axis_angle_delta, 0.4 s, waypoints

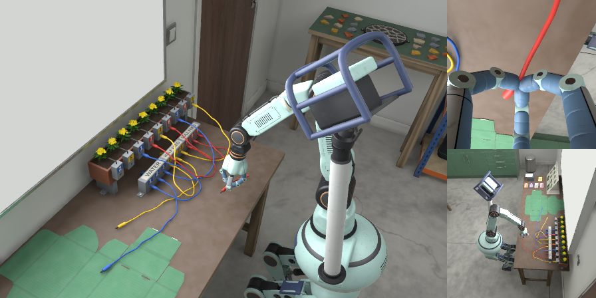R 330 45 80, 4 11 -99, -93 36 0, 0, tips 0 -10 132, 3 3 133, -7 5 132. Base. Camera -55 1090 1228, 29 -70 -65, -89 -44 8

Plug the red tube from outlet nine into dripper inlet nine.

position: 5.0 -7.7 5.3; rotation: 0.08 -0.07 -0.99 21.2; gripper: 2.9; thumb: 0.0 2.5 -2.3; index: -3.0 -1.9 -4.1; middle: 2.7 -1.6 -3.6
